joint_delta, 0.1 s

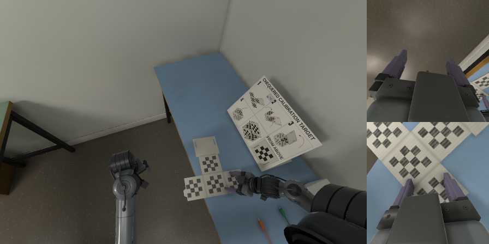R joints -58 19 19 119 -35 -17 10, 190 -318 20, 52 28 -80, 48 -88 0, 72. L joints 14 -5 -30 91 11 -106 20, 464 33 108, 0 0 -100, 0 -100 0, 94. Torso joints 547. Base. Camera 215 -41 845, 41 -31 -86, -60 -80 0

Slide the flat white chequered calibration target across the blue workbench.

R500500492492499489494501 L497502499505500498500500 B500500500
